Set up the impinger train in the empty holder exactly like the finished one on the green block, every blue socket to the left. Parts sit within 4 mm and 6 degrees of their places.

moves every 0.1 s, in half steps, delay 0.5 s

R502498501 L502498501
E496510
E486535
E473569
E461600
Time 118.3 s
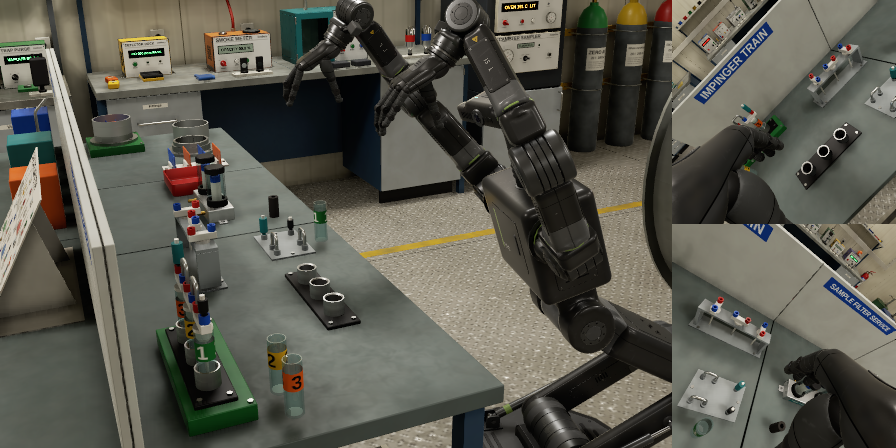C521 R482591689500600500401500484096t515488623i521606624m504606625r487607622l472604602e546598732 L531588604501600501599499516096t515512623i521394624m504394625r487393622l472396602e586596564

E454617
E455616
R504498501 E463594
E477559
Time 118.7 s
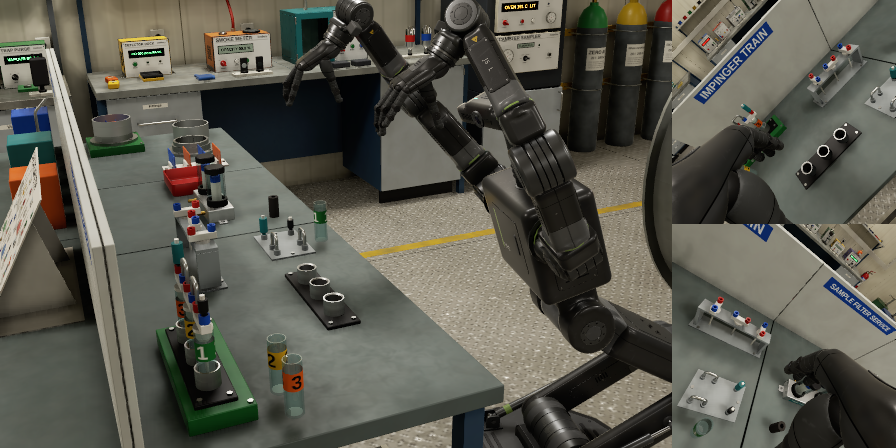C521 R482591689500600500401500484096t515488623i521606624m504606625r487607622l472604602e546598732 L531588604501600501599499516096t515512623i521394624m504394625r487393622l472396602e586596564

hold
hold
hold
hold
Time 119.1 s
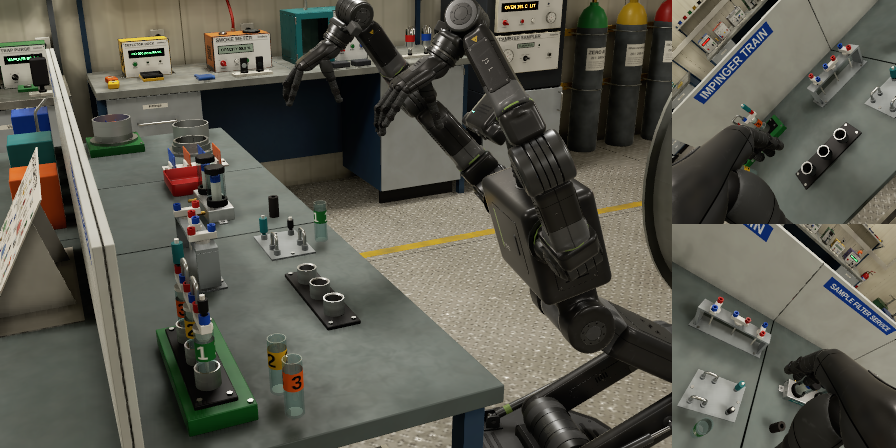C521 R482591689500600500401500484096t515488623i521606624m504606625r487607622l472604602e546598732 L531588604501600501599499516096t515512623i521394624m504394625r487393622l472396602e586596564

hold
hold
hold
R502500500 L502500500
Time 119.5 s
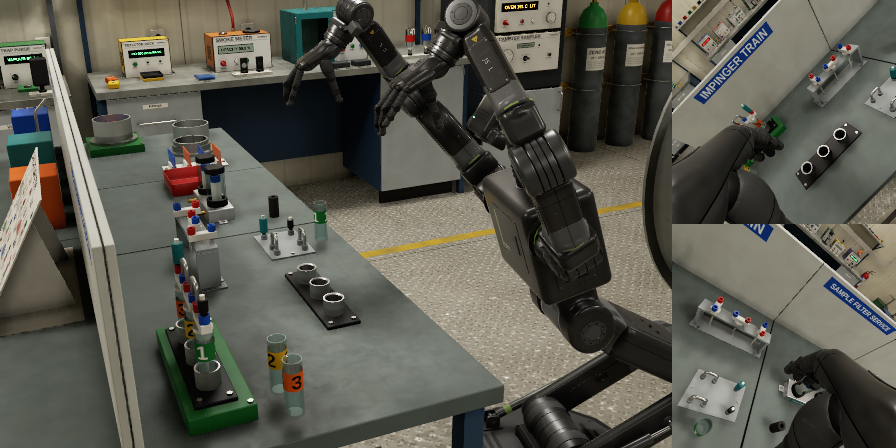C521 R482591689500600500401500484096t515488623i521606624m504606625r487607622l472604602e546598732 L531588604501600501599499516096t515512623i521394624m504394625r487393622l472396602e586596564

Re497496506 Le501496494
R500502500e498492514 Le504492488
Re499486518 L502498500e506486485
Re501486520 L502502500e507486483
Re500482522 Le509482483
Re502480525 Le511478482
Re504476525 Le513474480
Re504474525 Le513474480
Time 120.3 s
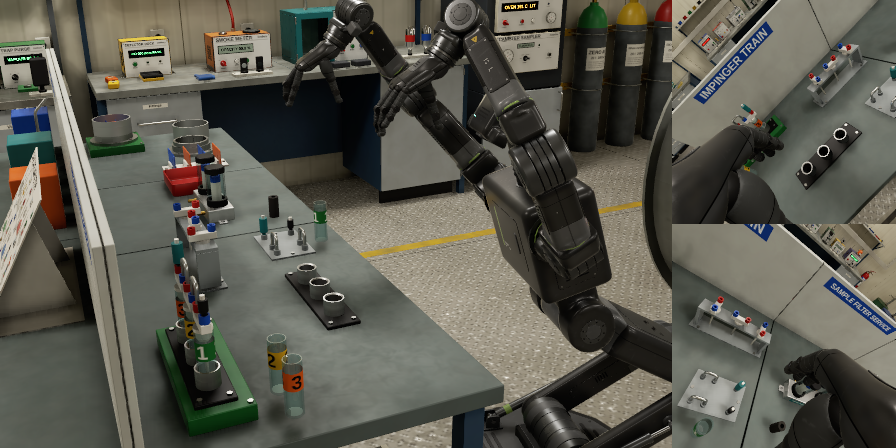C521 R482591689500600500401500484096t515488623i521606624m504606625r487607622l472604602e546597734 L530588604500600500599499516096t515512623i521394624m504394625r487393622l472396602e586595563

Re504472525 Le513472480
Re506472523 Le515470482
Re507472521 Le515472484
Re505474519 Le512474486
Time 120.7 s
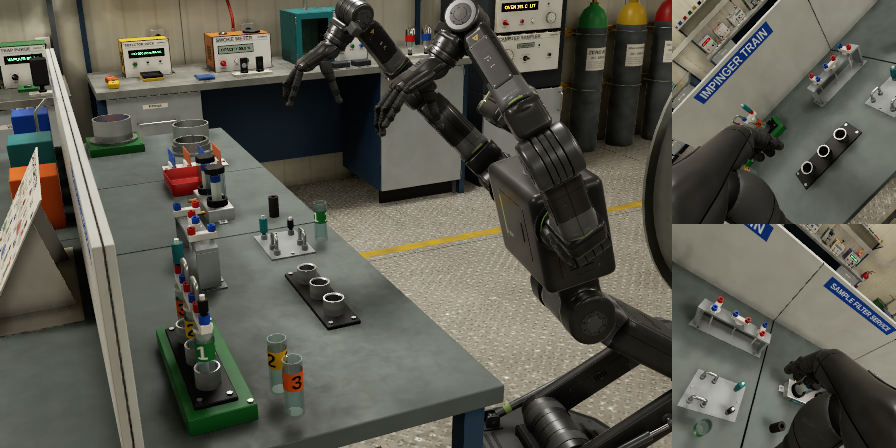C521 R482591689500600500401500484096t515488623i521606624m504606625r487607622l472604602e547592739 L531588604500600500599499516096t515512623i521394624m504394625r487393622l472396602e589590559

Re505474519 Le512472486
Re507470519 Le514470486
R504498501e507470517 Le514468486
R504498503e507470517 L504498501e514470488
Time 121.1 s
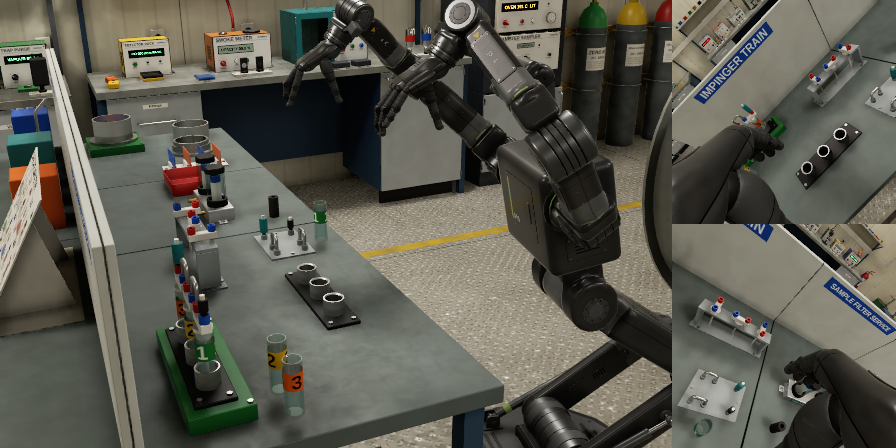C521 R482591689500600500401500484096t515488623i521606624m504606625r487607622l472604602e548588743 L531588604500600500599499516096t515512623i521394624m504394625r487393622l472396602e591586556

Re506472515 Le512470490
R502496502e506476511 L502496500e509474491
R502496500e505480509 Le507478493
Re503484507 Le507484495
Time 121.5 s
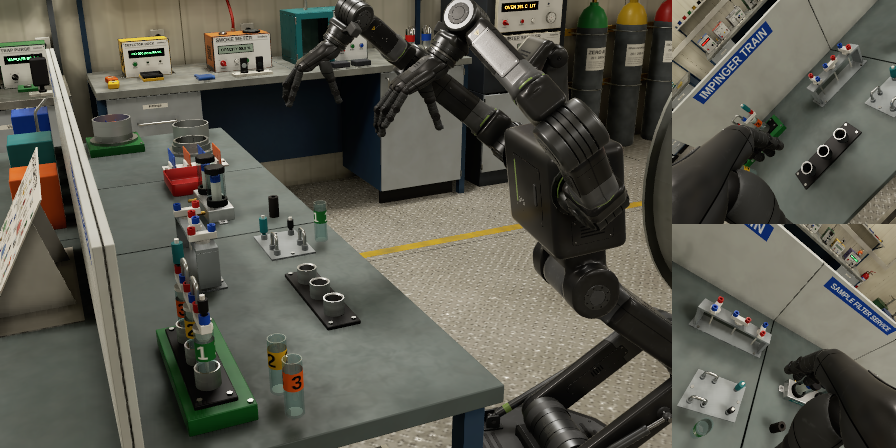C521 R482591689500600500401500484096t515488623i521606624m504606625r487607622l472604602e549581748 L530588604501600500599499516096t515512623i521394624m504394625r487393622l472396602e595579552

hold
R504494501e501492504 L504496501e505490497
Re502494502
R504494501
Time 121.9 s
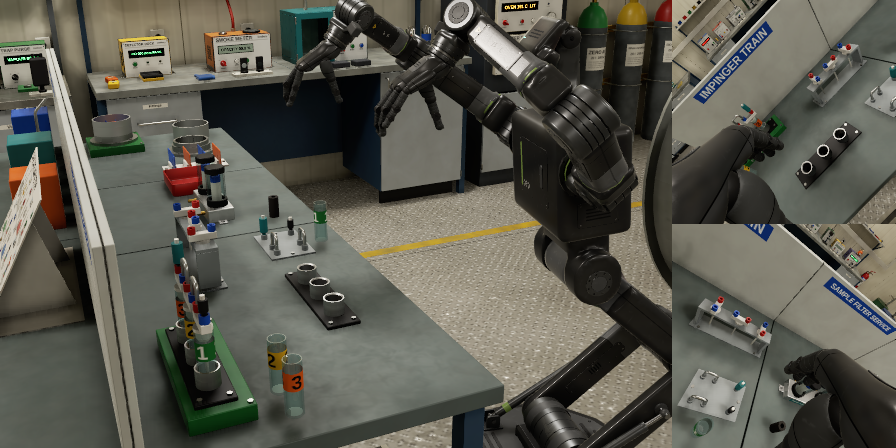C521 R482591690500600500401500484096t515488623i521606624m504606625r487607622l472604602e550577750 L531588604501600500599499516096t515512623i521394624m504394625r487393622l472396602e597575551

hold
hold
hold
hold
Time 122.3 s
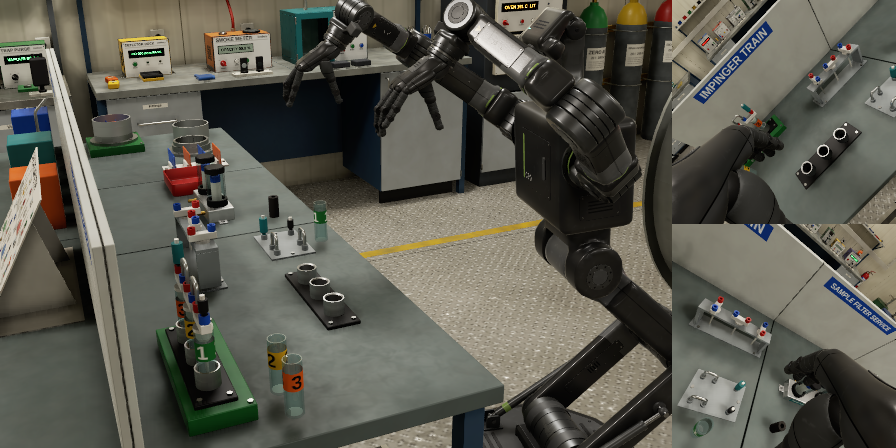C521 R482592689500600500401500484096t515488623i521606624m504606625r487607622l472604602e551575751 L531588604501600500599499516096t515512623i521394624m504394625r487393622l472396602e598572550

hold
R505496497496500499500
R504500490490500498500
R505504481481502495500e499504504
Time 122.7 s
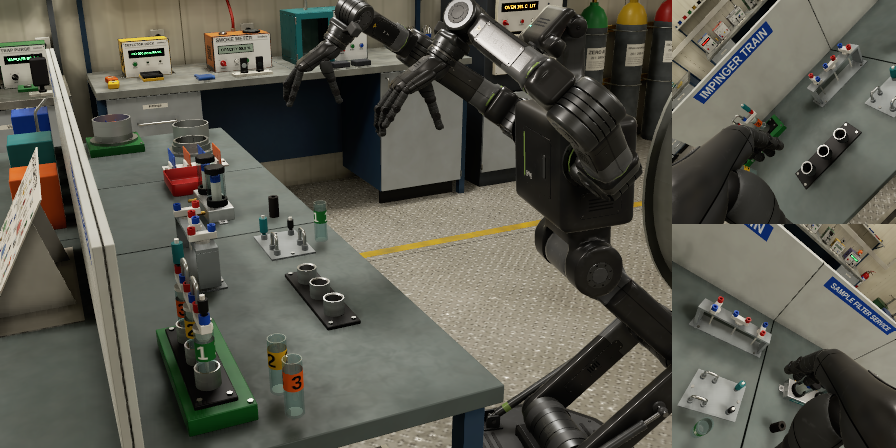C521 R482591689500600500401500484096t515488623i521606624m504606625r487607622l472604602e551574751 L531588604501600501599499516096t515512623i521394624m504394625r487393622l472396602e598572550

R509506469471504491500e501504508
R515502460461506488500e500506510
R518500450450508482500e500510514
R521498443441510476500e499514516
R522488439434514469500e503514519
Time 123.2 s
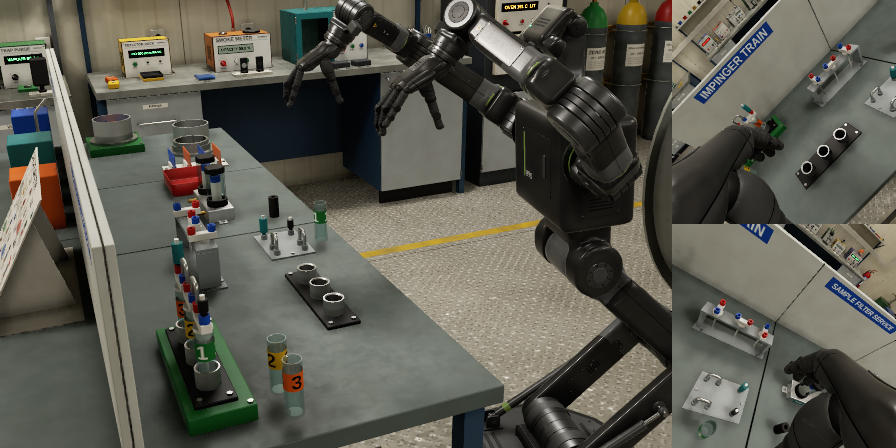C521 R482592688501600496401500484096t515488623i521606624m504606625r487607622l472604602e551574751 L531588604501600501599499516096t515512623i521394624m504394625r487393622l472396602e598572550

R524478437425518462500e501516520
R524464437416524454500e502516523
R519450444411528445500e504522527
R513436456407530435500e504524527
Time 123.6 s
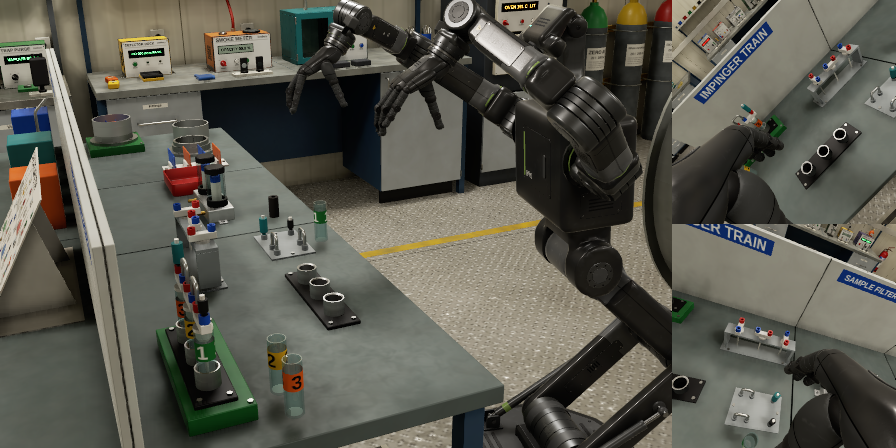C521 R485592678510594469401506488096t515488623i521606624m504606625r487607622l472604602e551576753 L531588604501600501599499516096t515512623i521394624m504394625r487393622l472396602e598572550

R500424474402532426500e504524527
R487418492400534415500e507524530
R469420515399536407500e509526532
R454424537397536398500e509526532
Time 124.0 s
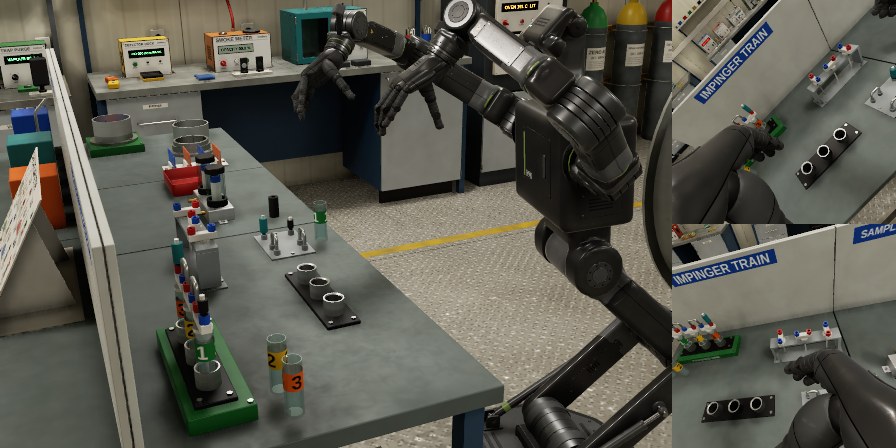C521 R489587664524563426404527492096t515488623i521606624m504606625r487607622l472604602e551578757 L531588604501600501599499516096t515512623i521394624m504394625r487393622l472396602e598572550

R436438561395536394500e509528532
R422458581396536390500e509528530
R414484596398534389500e511530530
R412514607398532389500e512528528
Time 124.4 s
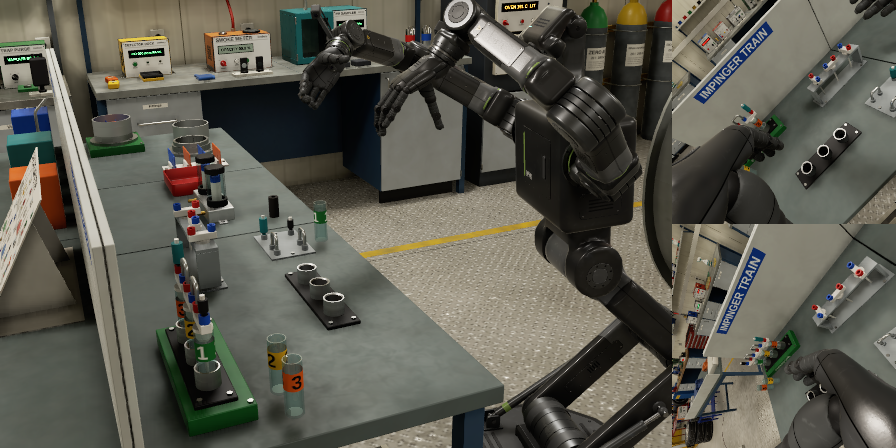C521 R487568659514483403431569478096t515488623i521606624m504606625r487607622l472604602e553584763 L531588604501600501599499516096t515512623i521394624m504394625r487393622l472396602e598572550

R413542616396534388500
R423570617400534391500
R438592612403534395500
R453608602408534402500
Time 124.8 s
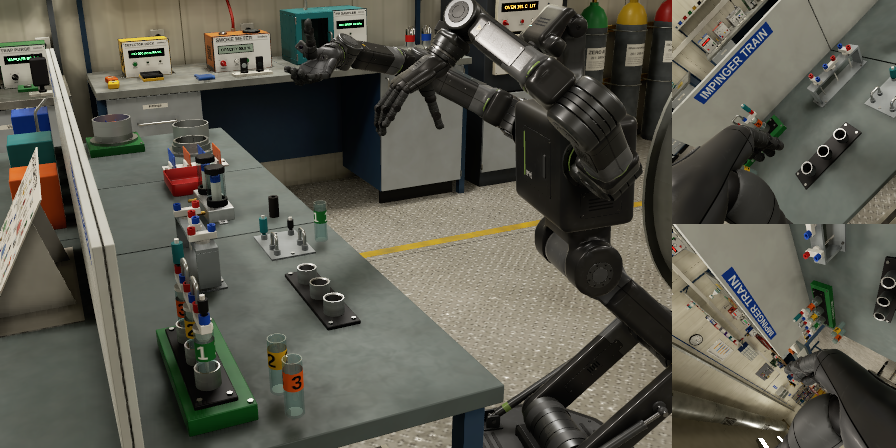C521 R473557672468435431470576442096t515488623i521606624m504606625r487607622l472604602e554587768 L531588605501600501599499516096t515512623i521394624m504394625r487393622l472396602e598572550

R469616592415534410500
R485620581422534415500
R501620569429534422500
R514612555436534429500
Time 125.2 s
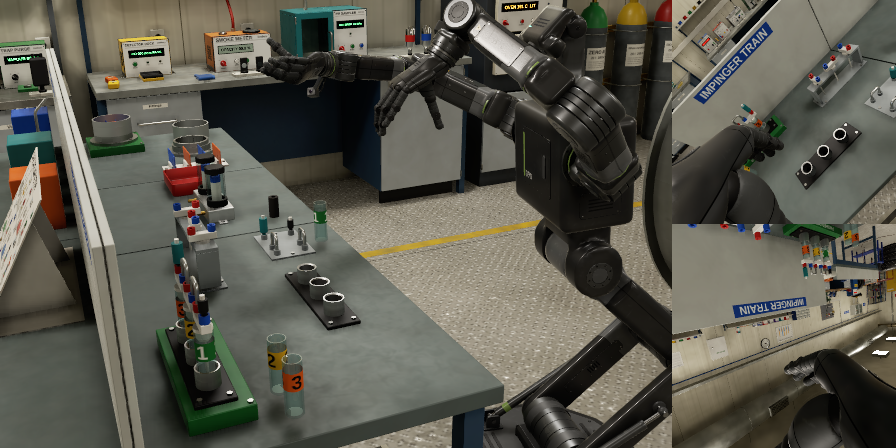C521 R453570699409460493496526404096t515488623i521606624m504606625r487607622l472604602e557593775 L531588605501600500599499516096t515512623i521394624m504394625r487393622l472396602e598572550

R521602544445532439500
R525586532454528446500
R526572524463524456500e507504507
R523552518471520467500
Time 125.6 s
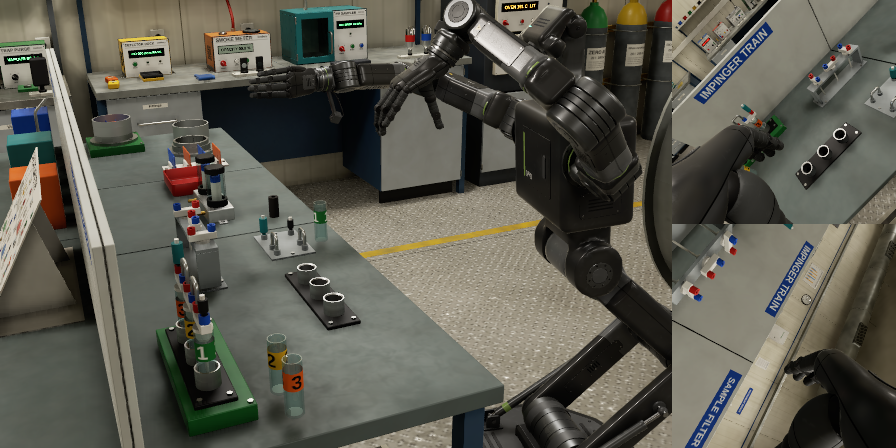C521 R448596717404521521475481405096t515488623i521606624m504606625r487607622l472604602e560597779 L531588605501600500599499516096t515512623i521394624m504394625r487393622l472396602e598572550

R518536513481514477500
R513520506488508486500
hold
hold
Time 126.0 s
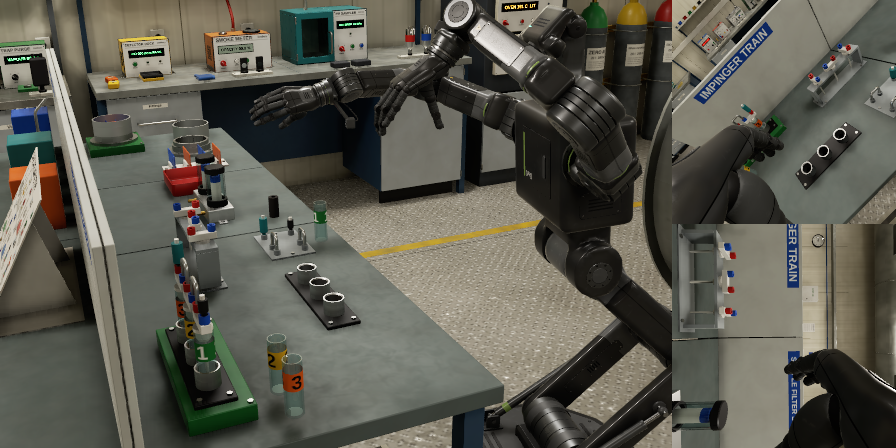C521 R453614724422558524450467420096t515488623i521606624m504606625r487607622l472604602e562600781 L531588605501600500599499516096t515512623i521394624m504394625r487393622l472396602e598572550

R502496498
hold
hold
hold
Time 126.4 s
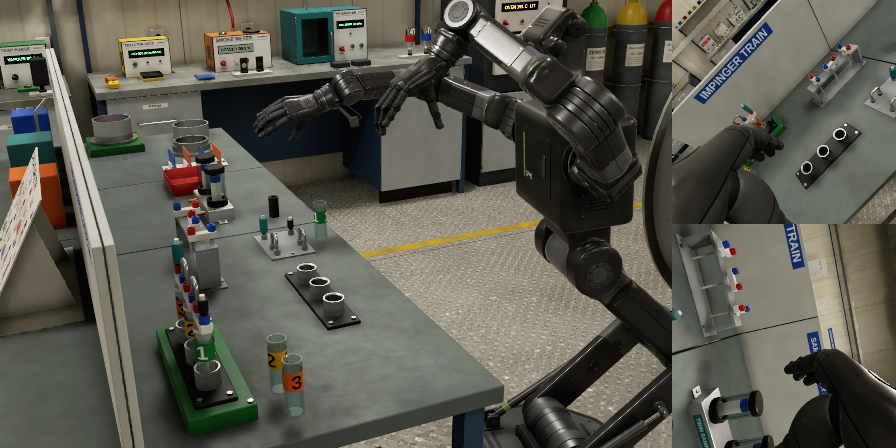C521 R456622726434572522439465429096t515488623i521606624m504606625r487607622l472604602e563600782 L531588605501600500599499516096t515512623i521394624m504394625r487393622l472396602e598572550

hold
R504494499
hold
R504494499
R504496499
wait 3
Li501500500r500505501
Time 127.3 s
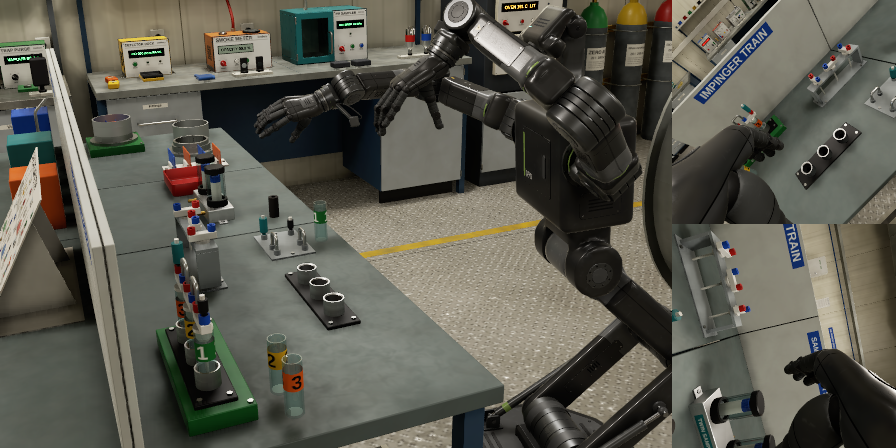C521 R456622726434572522439465429096t515488623i521606624m504606625r487607622l472604602e563600782 L531588605501600500599499516096t515512623i521394624m504394625r487393622l472396602e598572550

Lm501500500r500528499l501515506
Li502500500m502500500r501560478l505546502
Lr502559452l507563478
Lr504535447l506548454
Ll504520457
Lr500500488l500501478
Lr500500497l501500496
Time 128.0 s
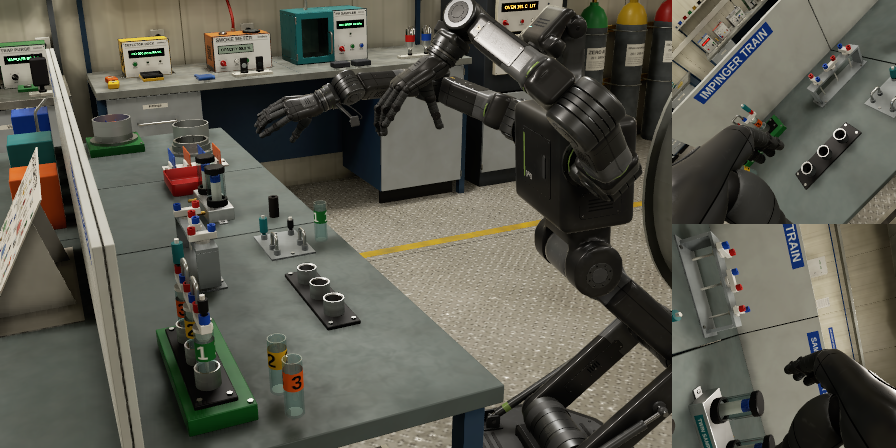C521 R456622726434572522439465429096t515488623i521606624m504606625r487607622l472604602e563600782 L531588605501600500599499516096t515512623i522395624m504394625r487402623l472399604e598572550

Ll501500498
Ri501500500r500495501 Ll501500498
Rm501500500r500472499l501485506
Ri502500500m502500500r501440477l505454502
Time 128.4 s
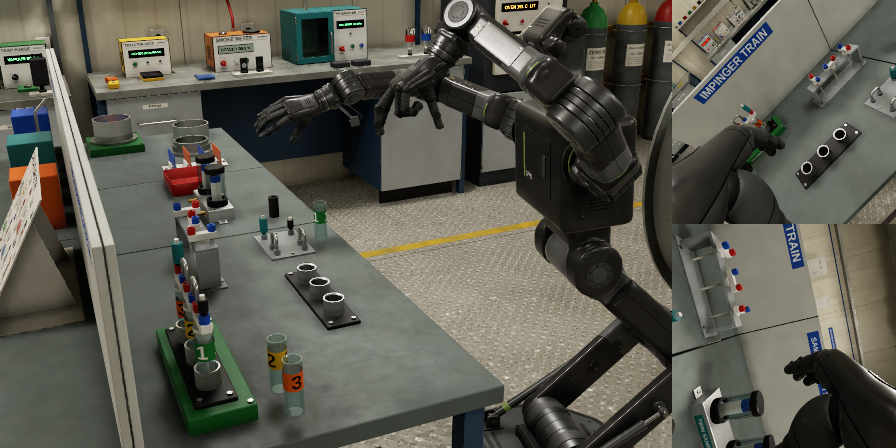C521 R456622726434572522439465429096t515488623i521606624m504606625r487607622l472604602e563600782 L531588605501600500599499516096t515512623i523394624m506394625r490460568l479462564e598572550

Rr502441452l507437478 Ll500499499
Rr505466447l506452454
Rr502492467l504480457
hold
Rl501500496
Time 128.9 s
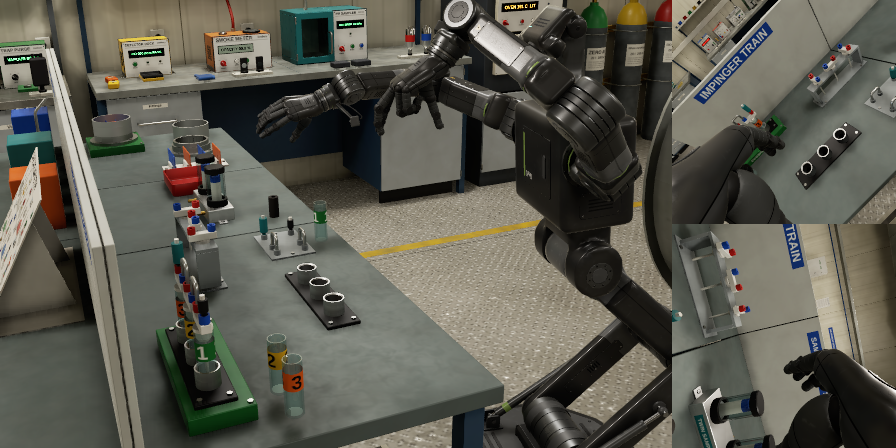C521 R456622726434572522439465429096t515488623i522605624m504606625r487588622l472596606e563600782 L531588605501600500599499516096t515512623i523394624m506394625r490460566l479462560e598572550

Rr500500499l501500498 B502501503
Rr500500499 B512505514
B526512532
Rl500501499 B540519548
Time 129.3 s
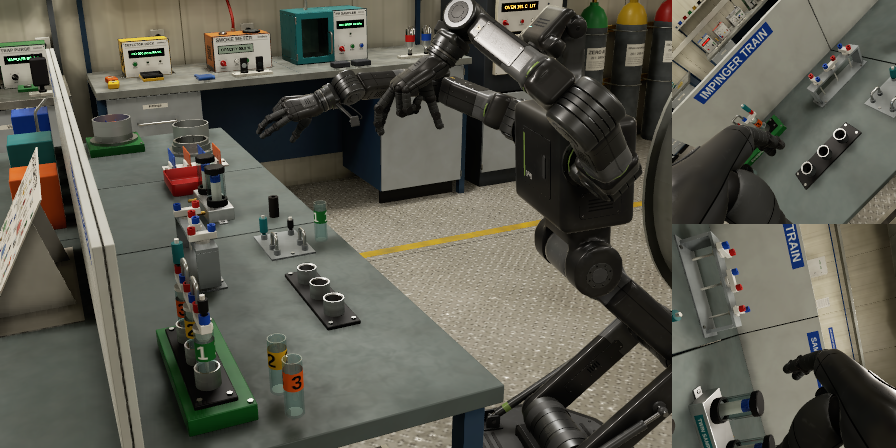C521 R456622726434572522439465429096t515488623i523606624m506606625r490540568l478538562e563600782 L531588605501600500599499516096t515512623i523394624m506394625r490460566l479461559e598572550

B546523557
B546523556
B539519548
B527513533
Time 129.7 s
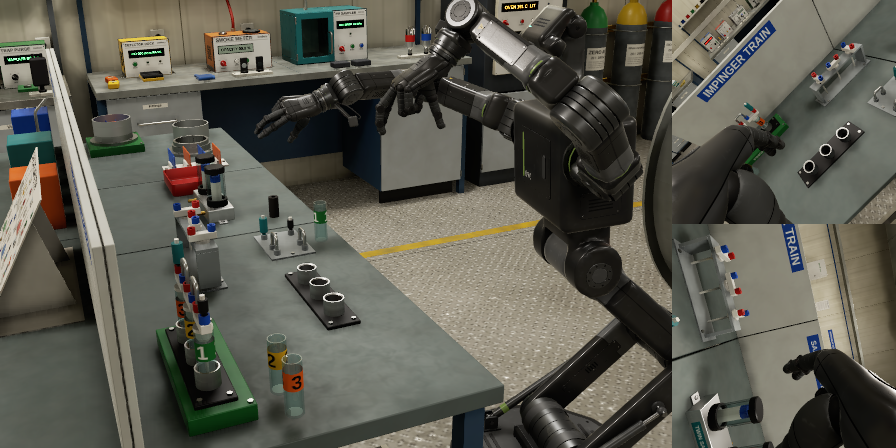C521 R454621721433571520441465428096t515488623i523606624m506606625r490540567l479538561e560600780 L531587602500600500598500518096t515512623i523394624m506394625r490460566l479461559e598572549

L516490514
hold
R506494511500500500500
R499500504
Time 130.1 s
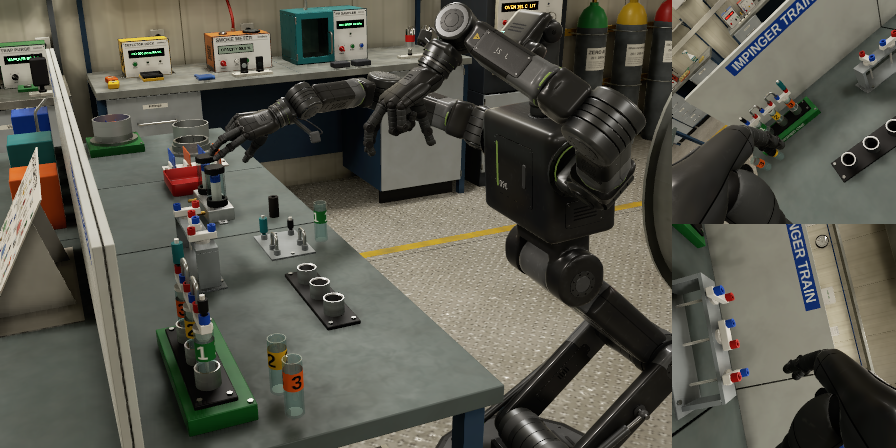C521 R429623678432572510452466419096t515488623i523606624m506606625r490540566l479539560e528600756 L523589572501600501594499533096t515512623i523394624m506394625r490460566l479461559e600572533

hold
hold
hold
hold
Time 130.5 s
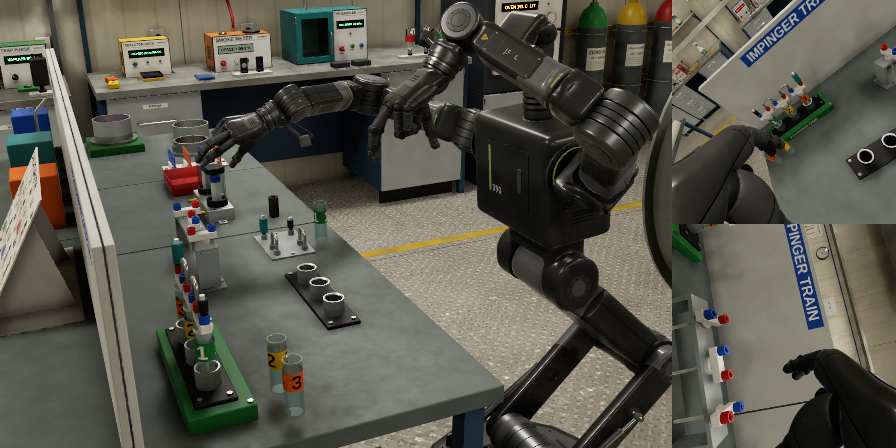C521 R426621669430572507456465417096t515488623i523606624m506606625r490540566l479539560e518600747 L526587567500600501593500537096t515512623i523394624m506394625r490460566l479461559e603572527

hold
hold
hold
R515498500499510491500t500503501i501494501m500497500 L519500486
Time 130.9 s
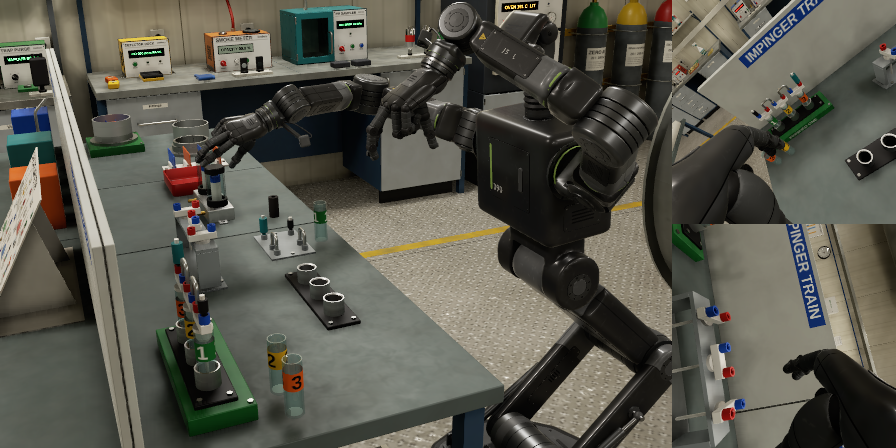C521 R425622668431572508455466417096t515488623i523606624m506606625r490540566l479539560e517600746 L524588566501600501593499537096t515512623i523394624m506394625r490460566l479461559e602572528

R533496503498518482500t500508501i501488501m500491500 L540502471
R557492508497524475500t500512501i500486501m500488500 L566510453
R575494512497526475500t500511500i500488500m500488500 L583524443
R587498515495526474500t500511500i500489500m500488500 L584546441
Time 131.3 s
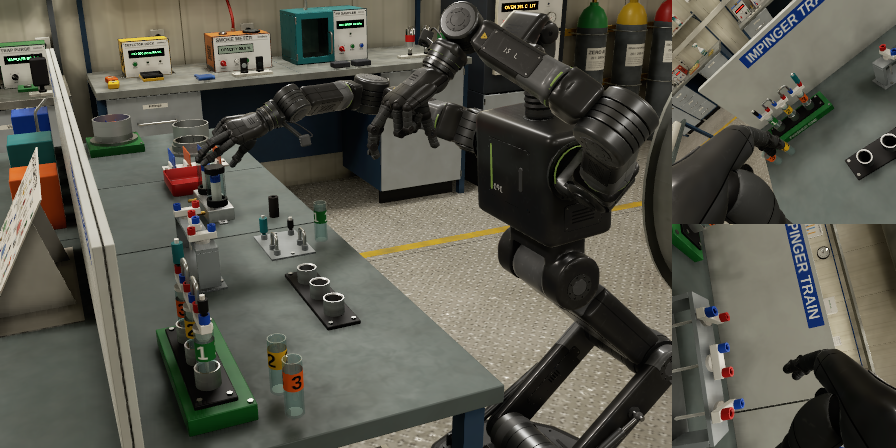C521 R426621669431572508455466417096t515488623i523606624m506606625r490540566l479539560e517600746 L525588567500600501593499537096t515512623i523394624m506394625r490460566l479461559e602572528

R590502516494526476500t500512500i500496500m500488500 L575568446
R590506518493526476500t500507500i500495500m500495500e519490518 L555588459e574568471
R591512519491528475500t500505500m500495500e519492518 L536596475
R591516519491528475500t500504500r500500499e519492518 L518582488
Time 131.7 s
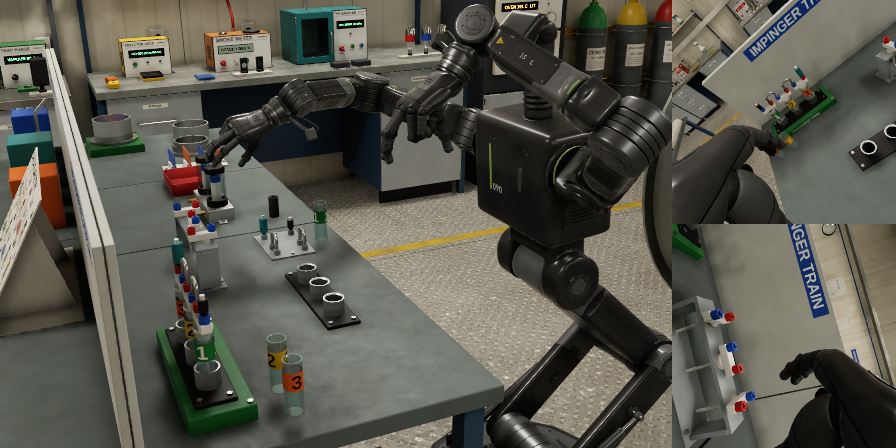C521 R433622670441580514443471424082t515498624i524592626m506596625r490540566l479539560e518598746 L532589561500600501593500537096t515512623i523394624m506394625r490460566l479461559e608575524

R591520521488528476500t501517499i499492500m500491499r500500497l500500498 L508562497
R587528519487528478500t500504500i500498500m500498500r500500499l500500499 L503532499
R585536519485528477500t500497500i500501500m501501500r500500501l501500500
R577548518485528479500l500500501
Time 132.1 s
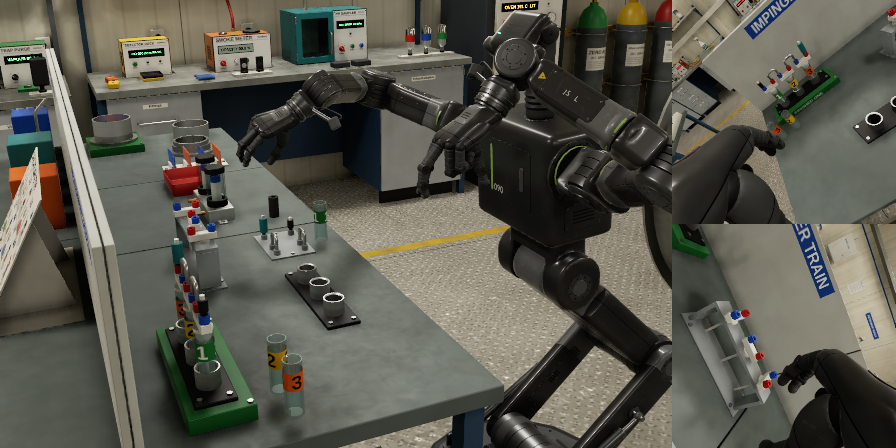C521 R453623674459589519424479438060t515509624i524583626m506585625r490540566l479539560e522597751 L546606551500600501593500537096t515512623i523394624m506394625r490460566l479461559e626591516

R569560517483530478500
R552568514482530480500m500501500
R535568510482530480500
R517556507481530482500
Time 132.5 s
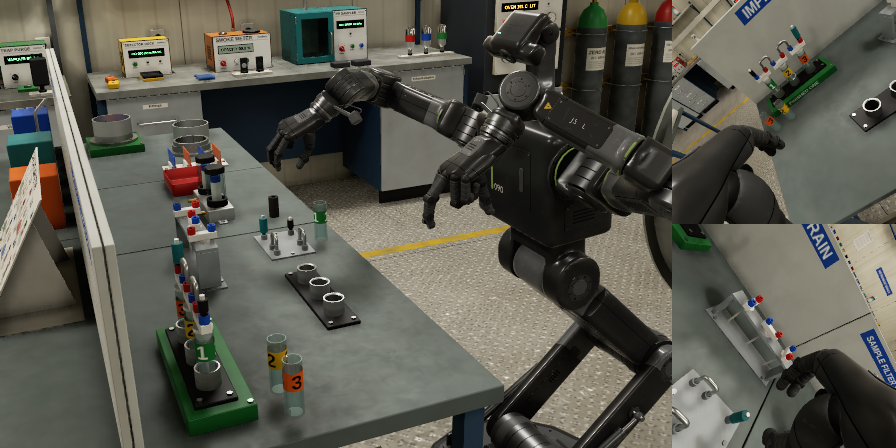C521 R470629677476596517412486455049t515516624i523580626m506580625r490540565l479539559e525598755 L547614550500600501593500537096t515512623i523394624m506394625r490460566l479461559e629595515

R507544503481530484500 L500500500
R501524503487520490500
hold
hold
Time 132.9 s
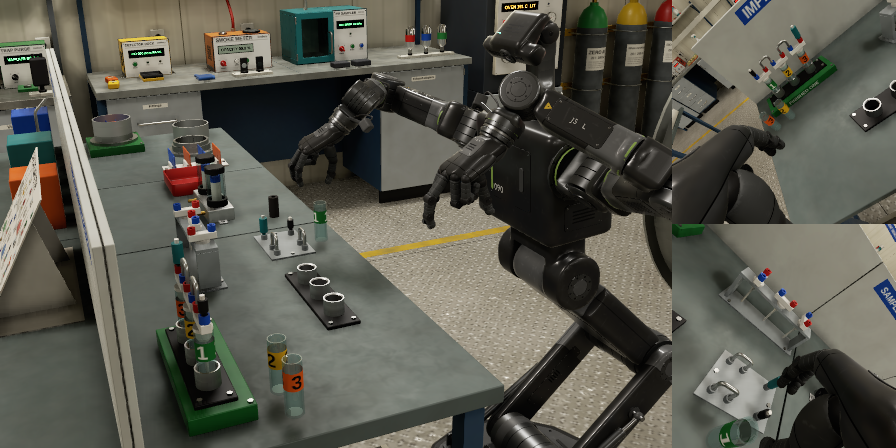C521 R482641680492599508404494474056t515511624i524582626m507582625r490540566l478539560e528603759 L547614550500600501593500537096t515512623i523394624m506394625r490460566l479461559e629595515

hold
hold
R498498499
hold
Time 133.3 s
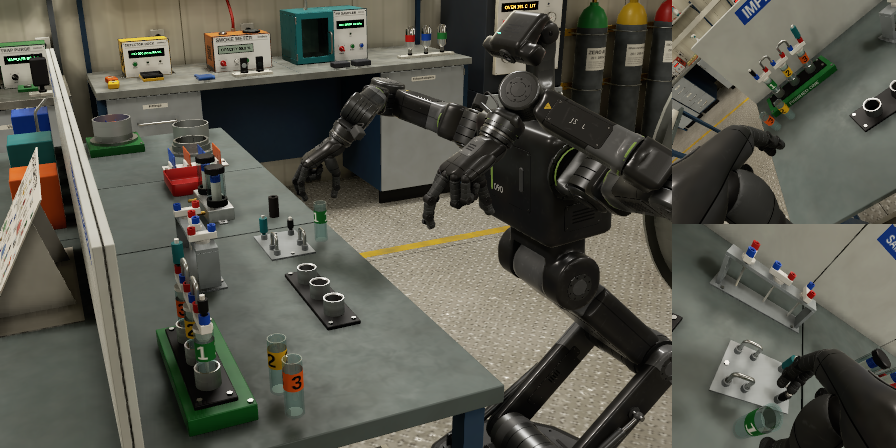C521 R483647680500600500401500488056t515511624i524582626m507582625r490540566l478539560e528605759 L547614550500600500593500537096t515512623i523394624m506394625r490460566l479461559e629595515

R498500499
R498500499
hold
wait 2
R504514501t500506500i500495500m500495500e504496501
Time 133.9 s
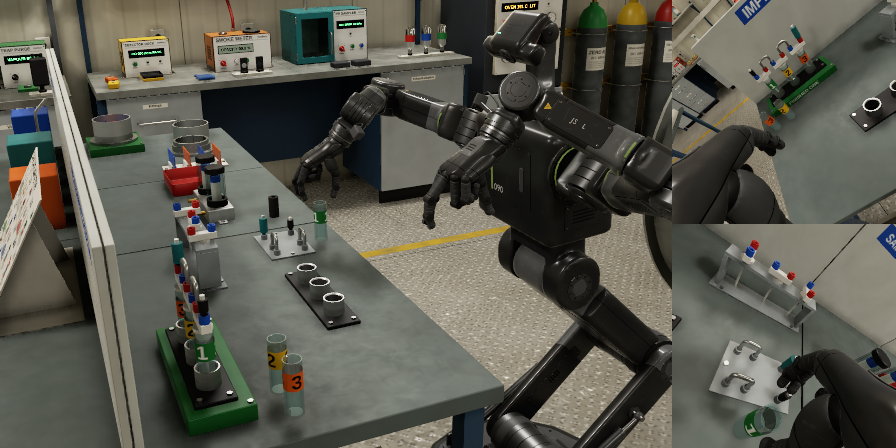C521 R483647680500600500401500488056t515511624i524582626m507582625r490540566l478539560e528605759 L547614550500600501593500537096t515512623i523394624m506394625r490460566l479461559e629595515

R505532504
R505544504i500495500m500495500
R501546503t500504500i500495500m500495500
R500536500t500504500i500495500m500495500
R500526500i500494500m500495500
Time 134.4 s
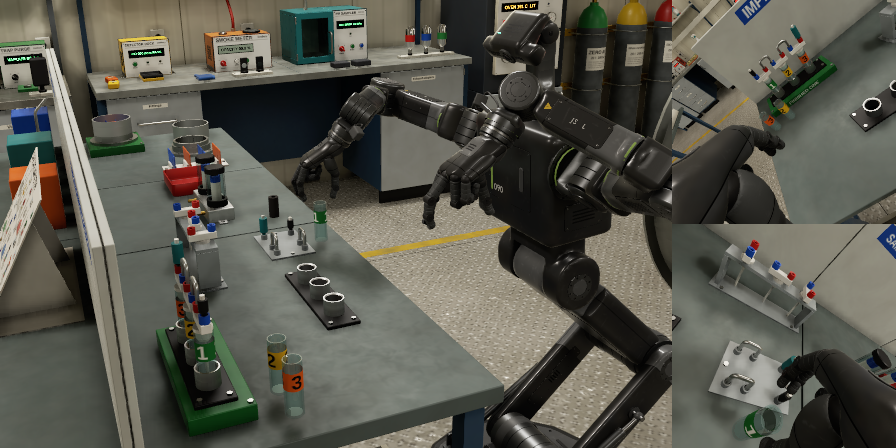C521 R482647680500600500401500488056t515511624i524582626m507582625r490540566l478539560e528605759 L547614550500600501593500537096t515512623i523394624m506394625r490460566l479461559e629595515

R502514501t500504500i500494500m500495500 L500498500
Rt499504500i500494500m500495500
Rt499504500i500494500m500495500
Rt500504500i500494500m500495500
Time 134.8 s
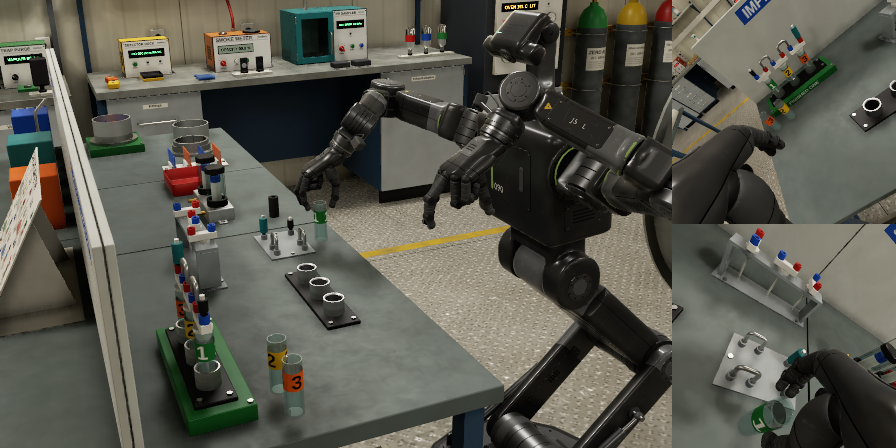C521 R483655680500600500401500488042t515518624i524575626m506575625r490540566l478539560e529607760 L547614550500600500593500537096t515512623i523394624m506394625r490460566l479461559e629595515

Rt500504500i500494500m500495500
R500496500t501500500i500499500m500495500
R500490500t501505499i500497499m500499499
R499482497t501513497i499495498m500497498r500500497l501501498
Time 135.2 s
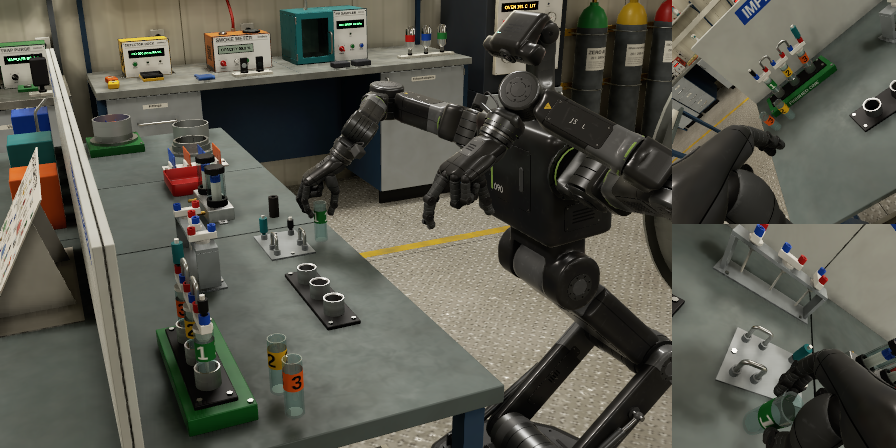C521 R483658680500600500401500488032t515522624i524569626m506570625r490540566l478539560e529607760 L547614550500600501593500537096t515512623i523394624m506394625r490460566l479461559e629595515

R500466489500498500500t501520495i499492497m499494497
R503456475501494498500i499492497m499492497r500500497l501500497
R505448444501492498500i499491498m500491497r500500497l501500498
R506450414500492500500i499493498m500490496r500500497l500500498e445452433
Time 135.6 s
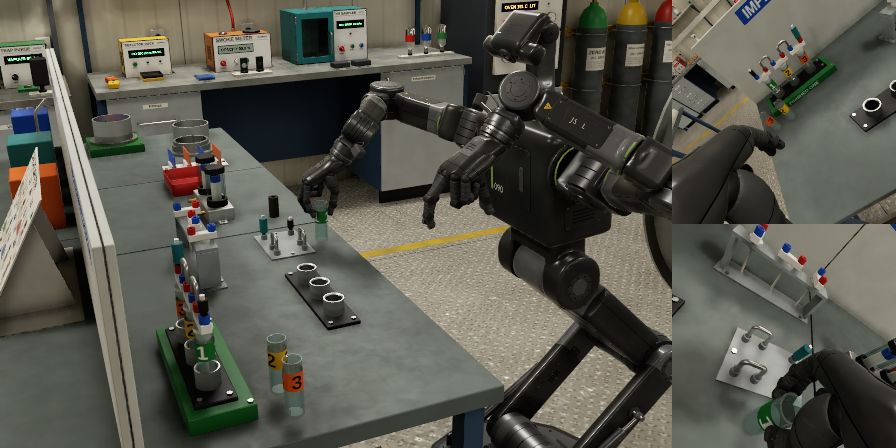C521 R483658680500600500401500488027t515523625i524564626m507565626r490540566l478539560e529607760 L547614550500600501593500537096t515512623i523394624m506394625r490460566l479461559e629595515

R509458390500492500500i499495499m500489496r500500497l500500498e434444411
R511468380500492500500i499498499r500500497l500500498
R513478376500492500500
R511484380500494500500t500516496r500501497l500501498
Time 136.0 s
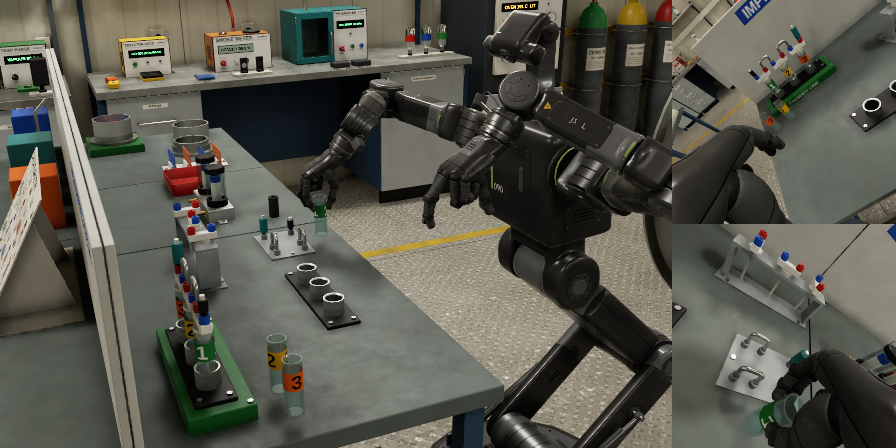C521 R483653678500600500401500487022t516527624i524562625m506566625r490540563l479540557e528605759 L547614550500600500593500537096t515512623i523394624m506394625r490460566l479461559e629595515

R510488377498492499500e456470384
R510490377498492499500e466472381
R512492378499492502500t499515496r499501499l500501498e474476382
R512492378499492502500e479488380
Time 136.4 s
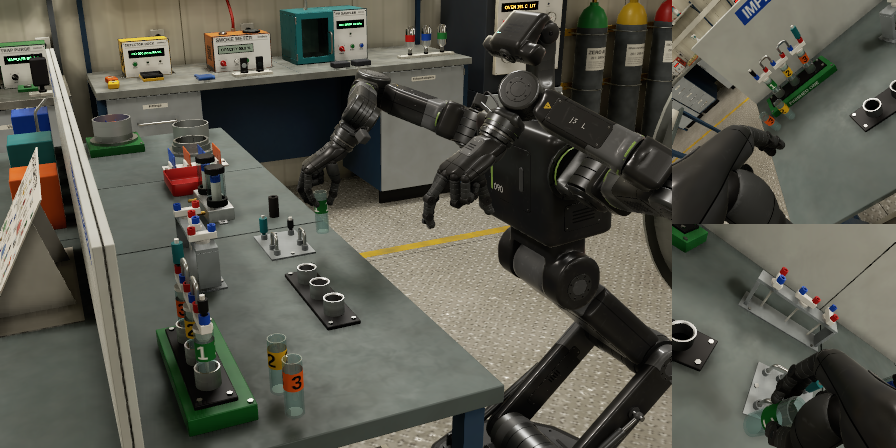C521 R485644656500600500402500481021t516527624i523559624m506567625r490540560l479540554e513594738 L547614550500600500593500537096t515512623i523394624m506394625r490460566l479461559e629595515

R512494378499492502500e487492381
R511498380498492499500m500488495r500501499e494498384
R511498380498492499500e503498383
R511500380497492501500e508506387
